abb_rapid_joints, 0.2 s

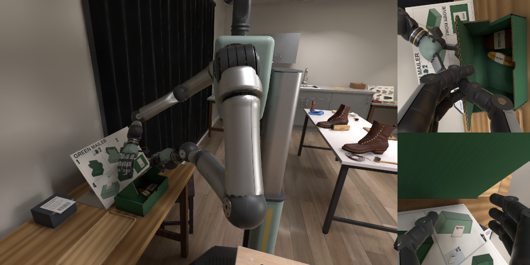R joints 56 28 -83 63 -47 19 21, 562 -34 130, -4 71 -70, -11 70 71, 75, tips 0 -47 145, 23 46 146, 0 46 146, -23 46 147. L joints -8 36 -61 127 31 -37 7, 389 12 219, 72 -45 -52, -44 29 -85, 0, tips 0 1 142, 23 5 142, 0 -9 148, -23 -5 147. Torso joints 922. Base. Camera 115 808 688, 9 -93 -36, -99 -11 1
T_ROB_R: MoveAbsJ [55.8,27.8,-83.2,63.0,-47.2,19.5,21.3], vmax, fine, tool0;
T_ROB_R: g_MoveTo 75.3;
T_ROB_R: Set_thumb [0.0,-47.5,144.8];
T_ROB_R: Set_index [23.0,45.8,146.2];
T_ROB_R: Set_middle [0.0,45.6,146.4];
T_ROB_R: Set_ring [-23.0,45.5,146.7];
T_ROB_L: MoveAbsJ [-8.4,36.5,-61.4,127.1,30.7,-36.8,7.5], vmax, fine, tool0;
T_ROB_L: g_MoveTo 0.0;
T_ROB_L: Set_thumb [0.0,0.8,141.6];
T_ROB_L: Set_index [23.0,5.3,142.2];
T_ROB_L: Set_middle [0.0,-9.2,147.5];
T_ROB_L: Set_ring [-23.0,-4.6,146.8];
Set_torso [922.3];
Set_base [0.0,0.0,0.0];

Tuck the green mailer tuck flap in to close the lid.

T_ROB_R: MoveAbsJ [57.6,20.0,-87.5,50.5,-50.8,24.1,19.7], vmax, fine, tool0;
T_ROB_R: g_MoveTo 76.0;
T_ROB_R: Set_thumb [0.0,-47.9,144.7];
T_ROB_R: Set_index [23.0,46.1,146.2];
T_ROB_R: Set_middle [0.0,45.9,146.4];
T_ROB_R: Set_ring [-23.0,45.9,146.7];
T_ROB_L: MoveAbsJ [-8.4,36.5,-61.4,127.0,30.8,-36.7,7.6], vmax, fine, tool0;
T_ROB_L: Set_thumb [0.0,-13.2,133.6];
T_ROB_L: Set_index [23.0,6.7,141.5];
T_ROB_L: Set_middle [0.0,5.8,141.5];
T_ROB_L: Set_ring [-23.0,8.3,140.8];
Set_base [-0.2,-0.1,0.0];
